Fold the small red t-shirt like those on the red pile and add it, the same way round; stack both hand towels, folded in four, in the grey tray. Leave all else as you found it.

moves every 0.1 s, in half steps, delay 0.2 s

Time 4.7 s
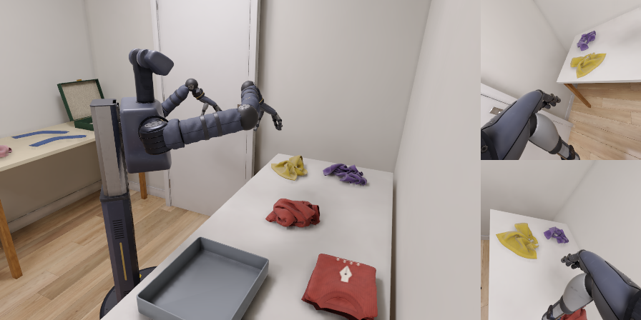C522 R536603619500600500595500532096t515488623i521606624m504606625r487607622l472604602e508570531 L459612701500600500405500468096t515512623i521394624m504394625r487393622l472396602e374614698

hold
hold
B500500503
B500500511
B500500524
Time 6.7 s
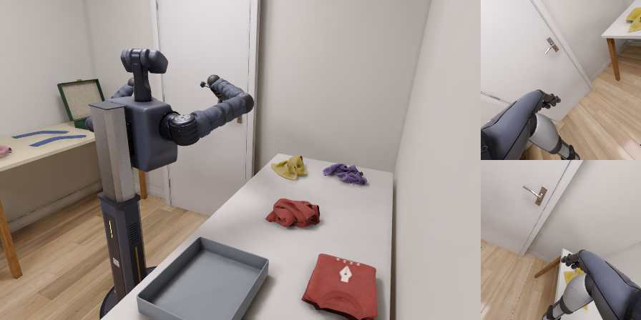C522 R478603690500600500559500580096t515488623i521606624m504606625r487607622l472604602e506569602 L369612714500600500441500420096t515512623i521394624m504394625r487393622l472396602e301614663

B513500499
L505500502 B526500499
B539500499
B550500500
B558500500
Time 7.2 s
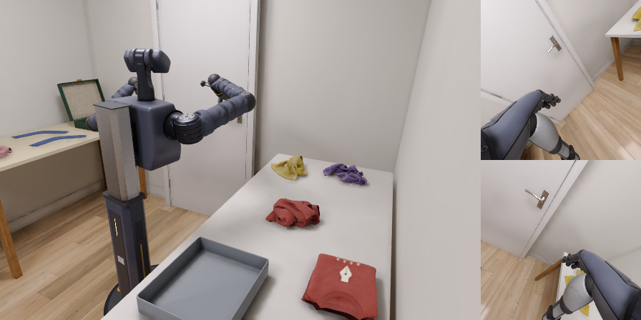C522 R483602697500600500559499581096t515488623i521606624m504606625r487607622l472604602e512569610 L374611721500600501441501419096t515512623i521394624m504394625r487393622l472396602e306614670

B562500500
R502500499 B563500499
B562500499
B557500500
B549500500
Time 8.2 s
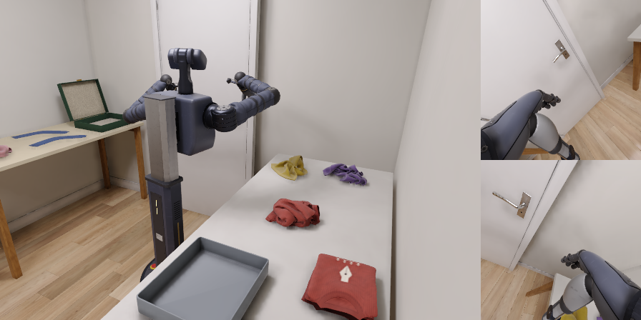C522 R515604740500600500559501581096t515488623i521606624m504606625r487607622l472604602e542570651 L405612764500600500441500419096t515512623i521394624m504394625r487393622l472396602e337613712

B499500485
B500500477
R507502502 B500500469
B500500463
L503498497 B500500456
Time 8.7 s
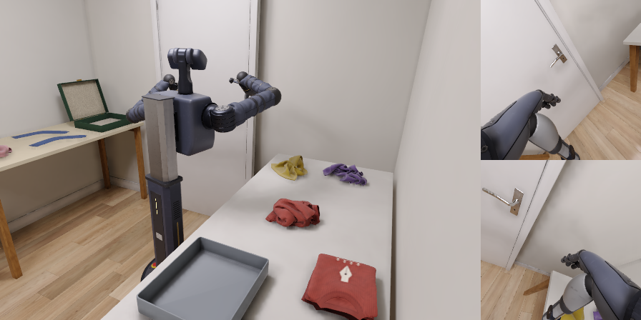C522 R522603734500600500564500577096t515488623i521606624m504606625r487607622l472604602e544570644 L414612765500600500436500423096t515512623i521394624m504394625r487393622l472396602e343614717

R499498496 B500500450
R501500497 B500500444
L503500501 B500500439
B500500434
L502500499 B500500430
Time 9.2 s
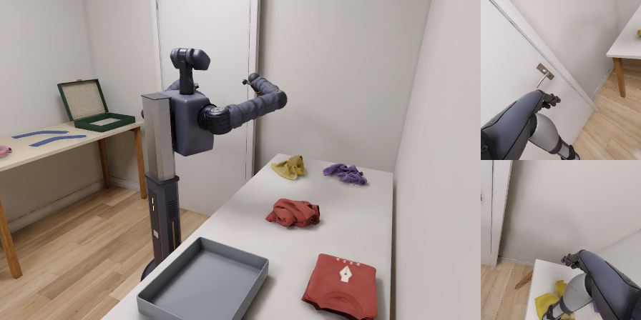C522 R544603713500600500578500563096t515488623i521606624m504606625r487607622l472604602e548570621 L444612764500600500422500437096t515512623i521394624m504394625r487393622l472396602e365613732

B500500426
B500500422
R501500497 B500500419
B500500417
B500500416
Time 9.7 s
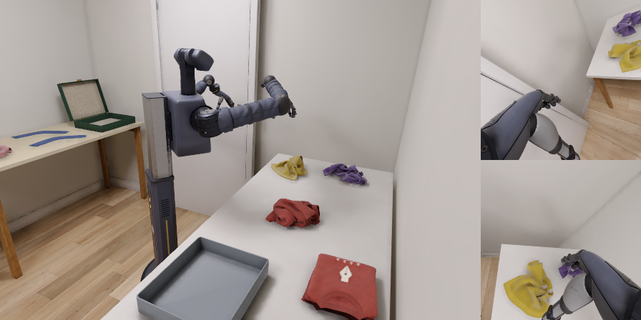C522 R568603678500600500592500539096t515488623i521606624m504606625r487607622l472604602e546570588 L486612754500600500408500461096t515512623i521394624m504394625r487393622l472396602e401613746

B500500415
B500500415
B500500415
B500500417
B500500419
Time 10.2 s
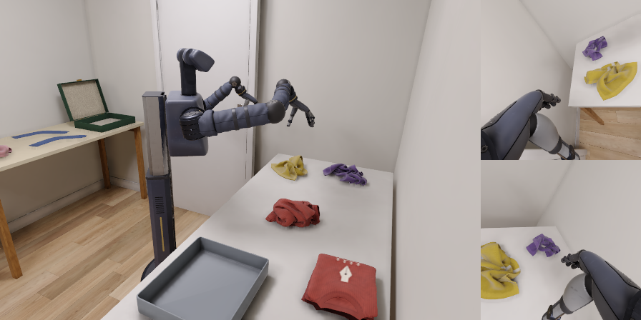C522 R581603631500600500600500508096t515488623i521606624m504606625r487607622l472604602e533570552 L528612730500600500400500492096t515512623i521394624m504394625r487393622l472396602e444613748

B500500422
R498498501 B500500425
B500500429
B500500433
B500500438
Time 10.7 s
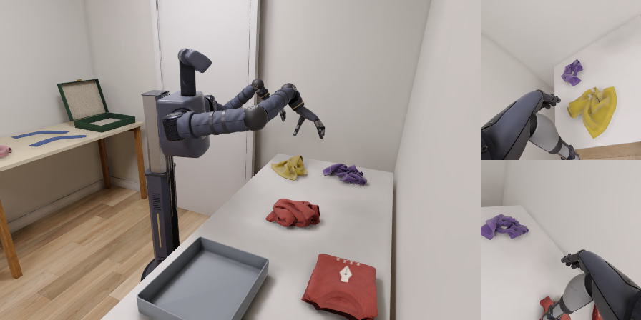C522 R580603587500600500598500480096t515488623i521606624m504606625r487607622l472604602e511570526 L557612697500600500402500521096t515512623i521394624m504394625r487393622l472396602e482613738

B500500443
B500500450
B500500456
R499500503 L499500503 B500500463
B500500469
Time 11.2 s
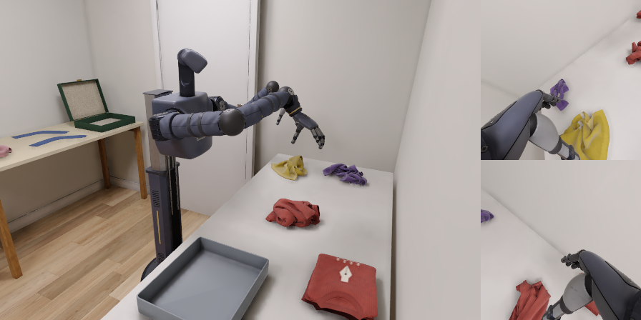C522 R572603557500600500592500460096t515488623i521606624m504606625r487607622l472604602e492570511 L571612669500600500408500540096t515512623i521394624m504394625r487393622l472396602e507613725

R501500502 B500500477
B500500484
R501500504 L499500503 B500500492
hold
hold
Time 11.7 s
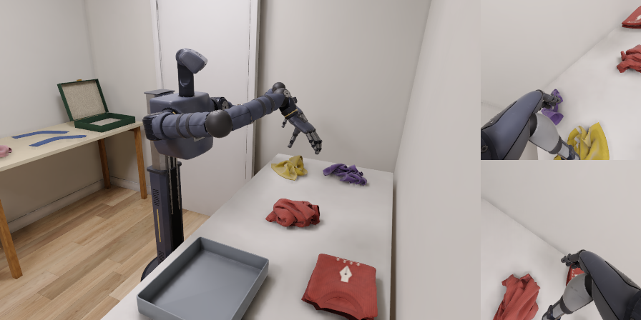C522 R567603546500600500588500453096t515488623i521606624m504606625r487607622l472604602e484570506 L575612658500600500412500547096t515512623i521394624m504394625r487393622l472396602e515613718

hold
hold
hold
hold
R499502503503500501500
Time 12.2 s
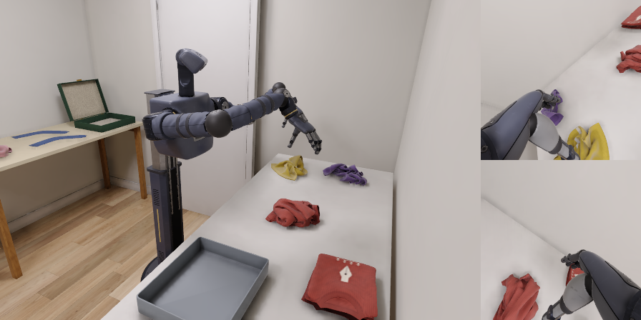C522 R567603547500600500588500453096t515488623i521606624m504606625r487607622l472604602e484570507 L575612658500600500412500547096t515512623i521394624m504394625r487393622l472396602e515614718

R498504507509502501500
R496506512513504501500e499500498
R494506517520506501500e496498495
R492508524524508501500e495500493
R490510530529510504500e495502493
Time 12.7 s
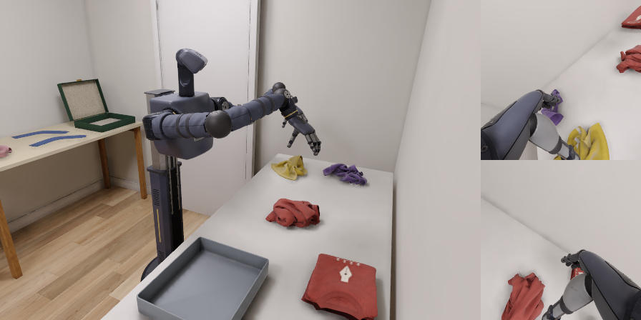C522 R567604550499600510587505451096t515488623i521606624m504606625r487607622l472604602e484570506 L575612658500600500412500547096t515512623i521394624m504394625r487393622l472396602e515614718

R490508534536514503500e495506491
R489506539541516506500e494510490
R487504544547518510500e491504488
R484500547552522512500e490506487
R480494548555526515500e490506487
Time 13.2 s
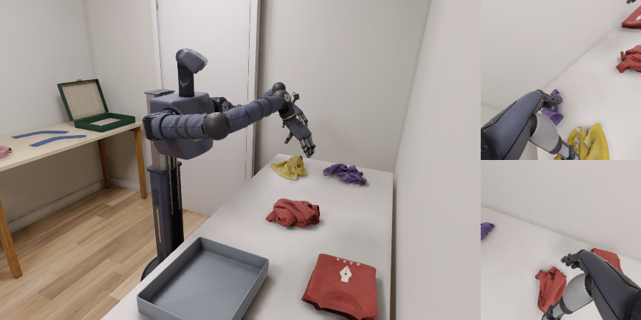C522 R564606561498590543579528446096t515488623i521606624m504606625r487607622l472604602e482571504 L575612658500600500412500547096t515512623i521394624m504394625r487393622l472396602e515614718

R479488551561530519500e490510485
R479482551565534524500e490510485
R480474548567536530500e487510484
R481466546569538535500e487512484
R484458541572540541500e485508482
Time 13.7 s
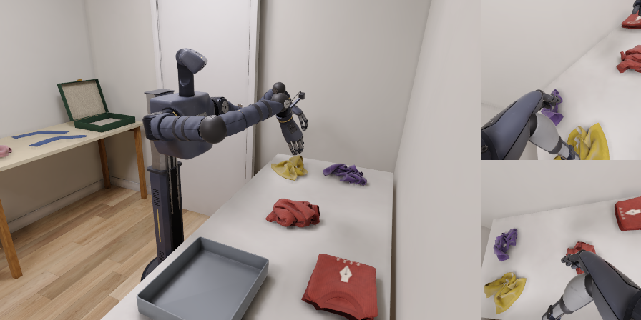C522 R559601576503553585553571454096t515488623i521606624m504606625r487607622l472604602e479573500 L575612658500600500412500547096t515512623i521394624m504394625r487393622l472396602e515614718

R486450536575542548500e485510482
R489444526576544556500e485510482
R492440518578544564500e485512482
R498438507581544569500e485514482
R503438497581542576500e482516481
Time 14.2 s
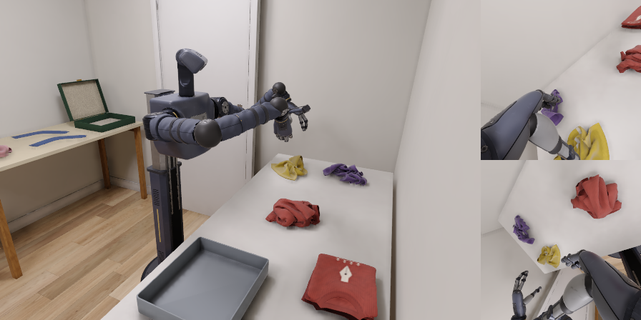C522 R556585585531495595500600506096t515488623i521606624m504606625r487607622l472604602e475576495 L575612658500600500412500547096t515512623i521394624m504394625r487393622l472396602e515614718

R513438489587540580500e482522481
R526446490588540573500
R538460487583542558500
R542474486575540548500
R541482480571538543500
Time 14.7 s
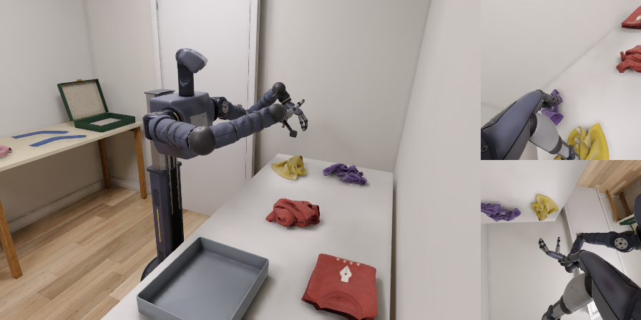C522 R564569582577469556463549579096t515488623i521606624m504606625r487607622l472604602e472583491 L575612658500600500412500547096t515512623i521394624m504394625r487393622l472396602e515614718

R537492475569538544500
R533504468567538545500
R528516461568536547500
R524530456568536547500
R517544455566536547500e498544505
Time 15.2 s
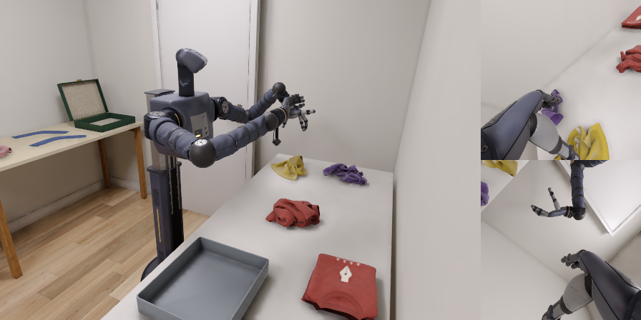C522 R574569572599488508489478597096t515488623i521606624m504606625r487607622l472604602e472594492 L575612658500600500412500547096t515512623i521394624m504394625r487393622l472396602e515614718

R510556453564534548500
R502564454562534549500
R492570458557536548500e497538508
R483576462555536547500e493534505
R475580464552536546500e494534507
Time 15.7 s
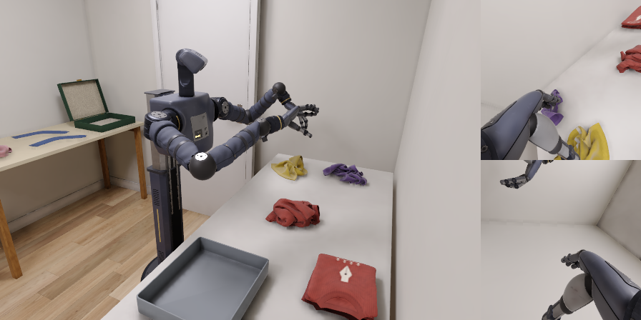C522 R576586559591537483538434565096t515488623i521606624m504606625r487607622l472604602e471605493 L575612658500600500412500547096t515512623i521394624m504394625r487393622l472396602e515614718

R466584468547536544500e493536509
R459582473543536543500e493536509
R453580478540534542500e495528508
R448576482535532540500
R445570485530532538500
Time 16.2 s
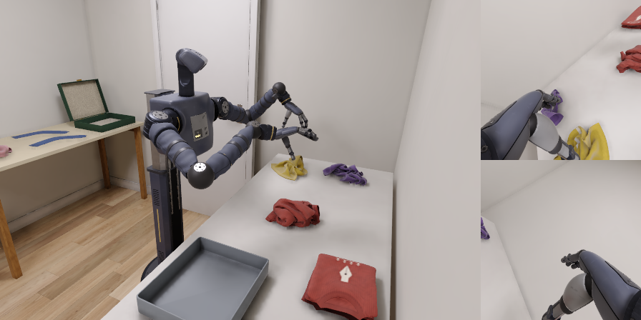C522 R565610551562577484579440516096t515488623i521606624m504606625r487607622l472604602e469615495 L575612658500600500412500547096t515512623i521394624m504394625r487393622l472396602e515614718

R444564488527532537500
R440558489524530534500
R441552491519528531500
R443546492516526530500
R446540493513522527500
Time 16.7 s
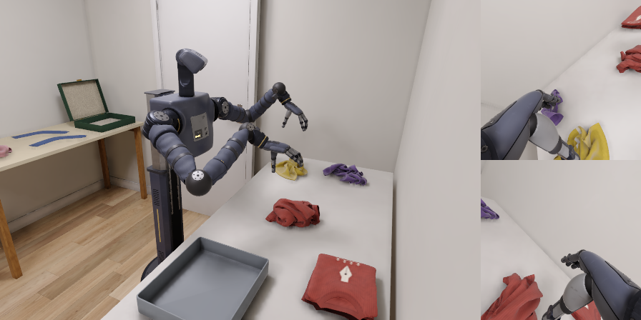C522 R548628548530595492593469480096t515488623i521606624m504606625r487607622l472604602e466622497 L575612658500600500412500547096t515512623i521394624m504394625r487393622l472396602e515614718

R450534494509520524500
R454528492508518521500
R457522495507516519500
R464518495505514518500
R471514498503512514500
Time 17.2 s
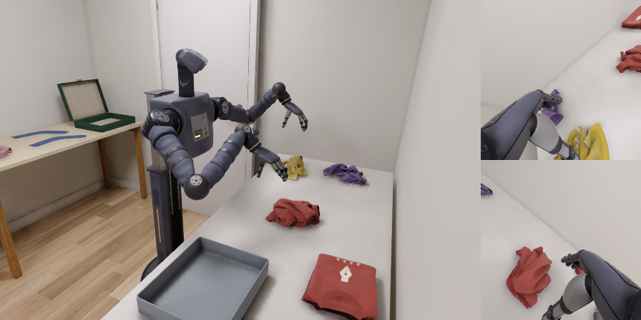C522 R533637547507600499591493459096t515488623i521606624m504606625r487607622l472604602e464627499 L575612658500600500412500547096t515512623i521394624m504394625r487393622l472396602e515614718

R478510498502508510500
R485508499500504506500
R491504499501502504500
R496502500501502502500
hold
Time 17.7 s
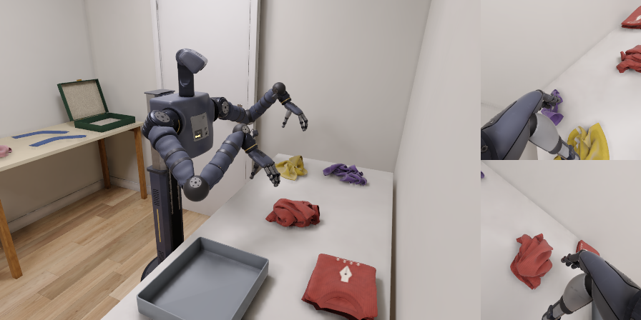C522 R529639546500600500589500454096t515488623i521606624m504606625r487607622l472604602e464628500 L575612658500600500412500547096t515512623i521394624m504394625r487393622l472396602e515614718

hold
hold
R502500499t500508501i500492501m500492500r500492500l500494503e500492496 L504504466500498500500t500492501i500508501m500508500r500509500l500506503
R502502499t500512501i500488501m500488500r500488500l500491505e501488491 L510506432t500489501i500512501m500512500r500512500l500509505
R501504497t500512501i500487501m500488500r500488500e499488492 L511510423500496500500t500488501i500513501m500512500r500512500e535442495
R501506497t500512500i500489500m500488500r500488500l501494503e499490492 L510512427500494500500t500488500i500511500m500512500r500512500l501506503e545484472
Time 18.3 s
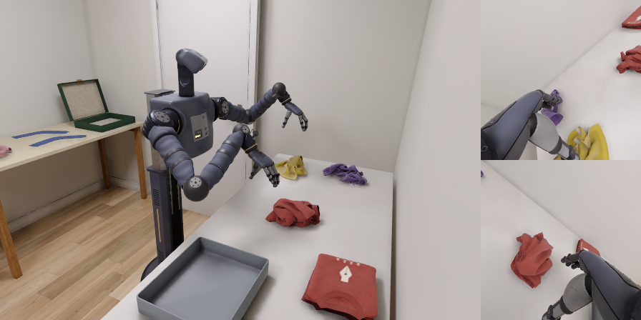C522 R529639547500600500589500454093t515493624i521600625m504602625r488602622l472601604e464627499 L576613654500600500411500546093t515507624i521400625m504398625r488399622l472399604e517607719

R503506501t500512500i500489500m500488500r500488500l501491503e499490492 L510512427t500488500i500511500m500512500r500512500l501509503
R503506501t500512500i500490500m500488500r500488500l501490502 L512516420497496499500t500488500i500510500m500512500r500512500l501510502
R503510501t500512500i500489500m500488500r500488500l500489501 L513518413497494499500t500488500i500511500m500512500r500512500l500512501
R503514501t500511500i500488500m500488500r500488500l500488500 L512520409500494500500t500489500i500512500m500512500r500512500l499507499
R502514499t500509500i500489500m500489500r500489500l500488500 L509522408502496499500t500491500i500507500m500507500r500505500l499505498
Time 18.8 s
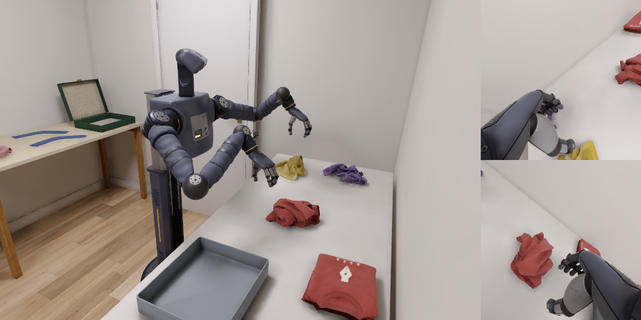C522 R529641546500600500589500454056t515512624i521582626m504582625r488582622l473586609e464625497 L579616633500600500410500543056t515489624i521418626m504418625r488418622l473416611e532611705

R503514501t500507500i500494500m500495500r500495500l500495500 L510526410500496500500t500498500i500506500m500505500r500505500l499507499
R503516501t500502500i500497500m500497500r500497500l500496500 L510526415499494498500t500498500m500503500r500503500l500505500
R505516502 L509528419499494498500m500501500l500504500
R504518500t500503499i500497499m500497499 L509530419500494500500t501489498i500506499m500503499
R503520501t500501500i500499500m500499500l500499500 L509530419500494500500t500499500i500501500m500501500
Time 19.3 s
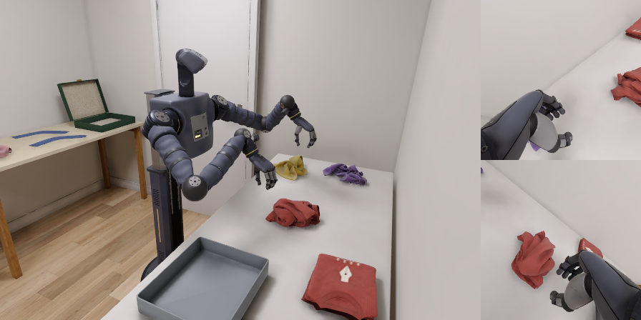C522 R530645547500600500589500454033t515522625i521570626m504570625r488570622l473574609e463627498 L582623609500600500407500538035t515480625i521429626m504429625r488428622l472426609e542618682

R503520501t500503500i500498500m500499500 L507532420t499500500i500499500
R505520502t500500501i500501500m500501500 L508532422499496498500
R505520502 L507534424499494498500t500501500
R503522503 L507534424500494500500
R503522501 L506534427498494501500
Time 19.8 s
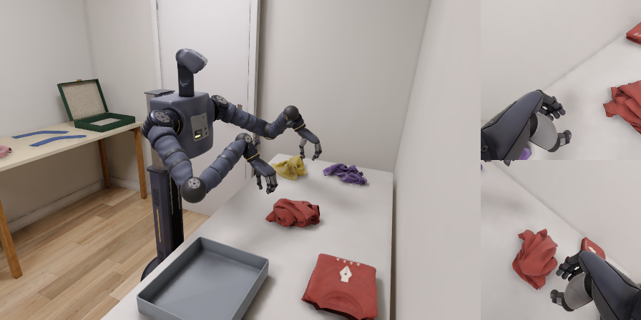C522 R531651547500600500589500454029t515524625i521568625m504569625r488570622l473572609e461629499 L585631588500600500406500533032t515477624i521430626m504430625r488429622l472427609e545623663

R504524500t500500499 L506536427497492499500
R505526502 L505538429499490498500
R506528504 L504542432500488500500
R508530503 L504544434500488500500
R507534502 L503548437499488498500
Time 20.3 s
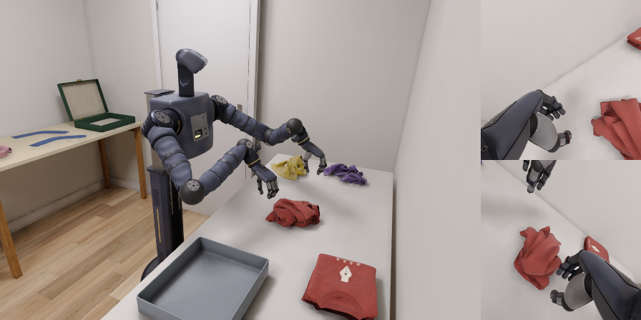C522 R533657548500600500589500454030t515524624i521569625m504570625r488570622l473572609e460632500 L587641568500600500403500526032t515477624i521430626m504430625r488429622l472427609e544625645

R507536502e494508502 L504550438499488498500
R506538504e494508502 L502554439500488500500
R506540504 L503554441499490498500
R503526503 L502538461499494498500
R503510501
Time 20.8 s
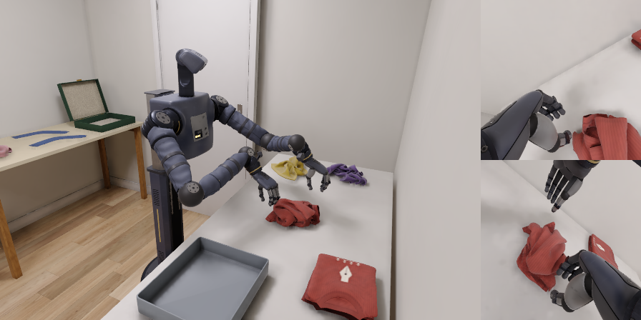C522 R535667548500600500589500454030t515524624i521569625m504570625r488570622l473572609e458635501 L588655551499600500401499515032t515477624i521430626m504430625r488429622l472427609e539627628

R501500502
L499498503
hold
hold
L499500498
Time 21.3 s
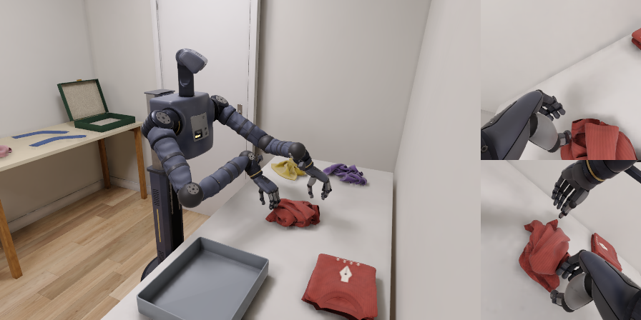C522 R535669549500600500589500454030t515524624i521569625m504570625r488570622l473572609e458636502 L588658548500600500401500513032t515477624i521430626m504430625r488429622l472427609e538627627

R499500498
hold
hold
R501514502 L499520498
R501530504 L499540496e494510500
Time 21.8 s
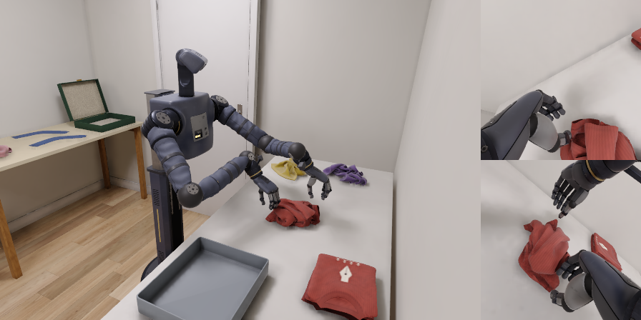C522 R535669548500600500589500454030t515524624i521569625m504570625r488570622l473572609e458636501 L588658548500600500401500514032t515477624i521430626m504430625r488429622l472427609e538627627

R501536504 L499548496e494510500
R503534501 L501540497
R503532501 L499534498
R500532500 L497528499
R500530500 L497522499
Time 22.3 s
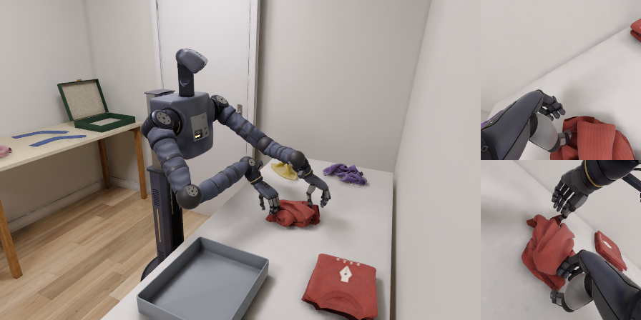C522 R536678549500600500589500454030t515524624i521569625m504570625r488570622l473572609e456638503 L588669547500600500401500514032t515477624i521430626m504430625r488429622l472427609e536630626

R500528500 L500516500
L500508500
R498506501
L500500500
Rm500500501
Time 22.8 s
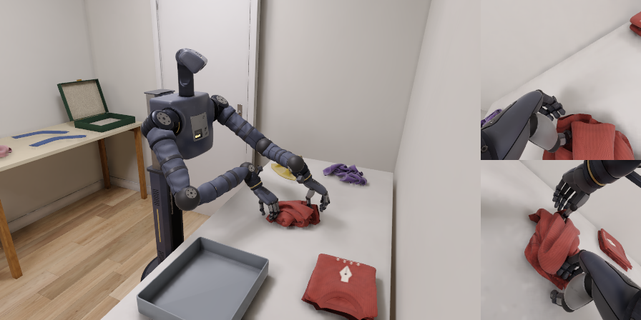C522 R536683549500600500589500454030t515524624i521569625m504569625r488570622l473572609e455640504 L587672547500600500401500514032t515477624i521430626m504430625r488429622l472427609e535631626

Ri500501501
hold
L503500501
Ri501501500
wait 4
Rt500504500i500495500m500494499r500495500l500495500 Lt500496500i500506500m500505500r500505500l500505500
hold
Ri500495500m500495500r500495500l500495500 Lt500496500i500506500m500505500r500505500l500505500
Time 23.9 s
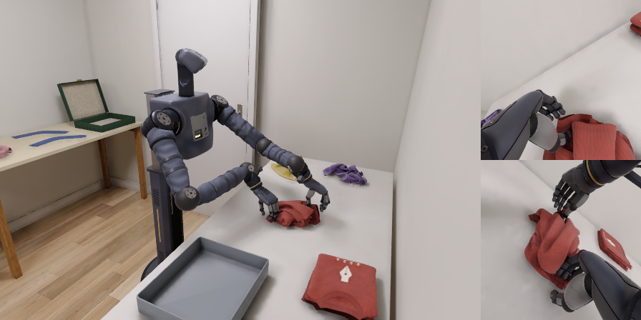C522 R536683549501600500589499454030t515524624i521569625m504569626r488570622l473572609e455640504 L588672547500600500401500514032t515477624i521430626m504430625r488429622l472427609e535631626

Rt500503500i500495500m500496500r500495500l500495500 Lt500496500i500506500m500505500r500505500l500505500
Rt500503500i500495500m500496500r500495500l500495500 Li500506500m500505500r500505500l500505500
Rt500503500i500495500m500495500r500495500l500495500 Lt500496500i500506500m500505500r500505500l500505500
Rt500503500i500495500m500495500r500495500l500495500 Lt500496500i500506500m500505500r500505500l501505500
Rt500504500i500495500m500495500r500495500l500495500 Lt500496500i500506500m500505500r500505500l501505500
